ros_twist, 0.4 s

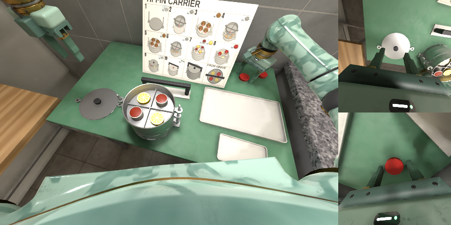R 555 -423 13, 0 0 -100, 88 48 0, 64. L 519 288 196, 0 0 -100, -36 -93 0, 52. Base. Camera 158 -5 436, 46 -4 -89, -8 -100 0

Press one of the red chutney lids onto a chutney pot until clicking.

right_twist: {linear: {x: 0.001, y: 0.001, z: -0.003}, angular: {x: 0.00, y: 0.00, z: 0.00}}
right_gripper: {position: 0.034}
left_twist: {linear: {x: 0.000, y: 0.000, z: 0.000}, angular: {x: 0.00, y: 0.00, z: 0.00}}
left_gripper: {position: 0.052}
cmd_vel: {linear: {x: 0.000, y: 0.000}, angular: {z: 0.000}}
